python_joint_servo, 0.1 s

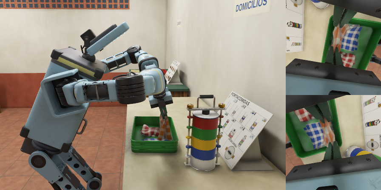R joints 130 44 -100 116 87 -70 -12, 498 -142 184, 27 18 -95, 96 -9 25, 4. L joints 139 9 -111 96 99 -57 -12, 503 -61 184, 23 -23 -94, -96 10 -26, 4. Torso joints 413. Base. Camera 293 -1221 580, 8 96 -25, 100 -9 0
right.servo_j([2.270, 0.762, -1.750, 2.030, 1.519, -1.228, -0.213])
right.gripper.move(0.004)
left.servo_j([2.425, 0.148, -1.933, 1.671, 1.727, -0.987, -0.213])
left.gripper.move(0.004)
torso.move(0.413)
base.move(0.000, 0.000, 0.000)

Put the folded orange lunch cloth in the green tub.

right.servo_j([2.238, 0.750, -1.759, 1.987, 1.494, -1.206, -0.239])
right.gripper.move(0.006)
left.servo_j([2.391, 0.137, -1.944, 1.629, 1.709, -0.976, -0.236])
left.gripper.move(0.000)
